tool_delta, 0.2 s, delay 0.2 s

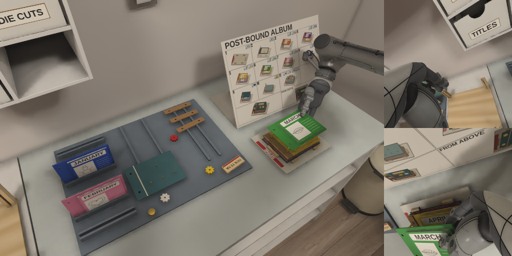R 366 613 617, -47 11 -88, -2 99 13, 0, tips 17 43 133, 25 59 135, 7 58 135, -12 57 130. L -395 307 127, 0 100 0, 81 0 -59, 104, tips 9 10 133, 25 -112 135, 7 -113 135, -11 -113 131. Base. Camera 1473, 0 74 67, 100 0 0

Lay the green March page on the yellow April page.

R500503500500500501500t500537480i495476488m499489494r500496498 L500500500500500500500 B500500500
